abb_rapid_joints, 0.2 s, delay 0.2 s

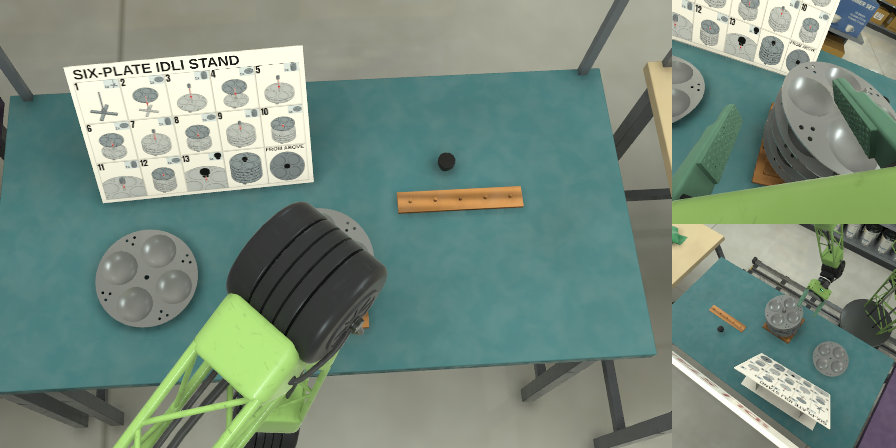R joints 3 59 140 137 83 -48, 733 129 183, 68 64 -35, 71 -47 53, 92. Torso joints 873. Base. Camera 505 -193 1497, 28 21 -93, 62 -78 1
MoveAbsJ [2.9,59.0,140.1,137.3,83.0,-48.0], vmax, fine, tool0;
g_MoveTo 91.8;
Set_torso [873.3];
Set_base [0.0,0.0,0.0];

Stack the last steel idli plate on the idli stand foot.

MoveAbsJ [1.7,69.6,143.1,127.0,100.3,-85.5], vmax, fine, tool0;
g_MoveTo 91.7;
